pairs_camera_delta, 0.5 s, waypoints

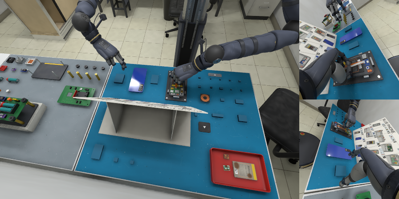R -174 -188 734, 6 49 87, 84 45 -31, 94, tips 15 -8 124, 24 101 126, 6 102 125, -10 40 66, -21 39 60. L 153 -103 751, 0 42 91, 100 -8 4, 0, tips 17 -38 106, 19 -52 108, 6 -44 67, -10 -42 60, -22 -41 54. Base. Camera 649, -5 -49 -87

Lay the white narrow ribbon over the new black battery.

R: position x=+0 y=+0 z=+0 grip=+1 thumb thumb_x=+0 thumb_y=-1 thumb_z=+0 index index_x=+0 index_y=+0 index_z=+0 middle middle_x=+0 middle_y=+1 middle_z=-1 ring ring_x=+0 ring_y=+0 ring_z=+0 little little_x=+0 little_y=+0 little_z=+0 | L: position x=+1 y=+1 z=+2 rotation rx=-0.1 ry=-0.1 rz=+0.1 thumb thumb_x=+0 thumb_y=-2 thumb_z=-1 index index_x=+0 index_y=+2 index_z=-1 middle middle_x=+0 middle_y=+0 middle_z=+0 ring ring_x=+0 ring_y=+0 ring_z=+0 little little_x=+0 little_y=+0 little_z=+0 | base forward=+0 left=+0 turn_left=+0.0
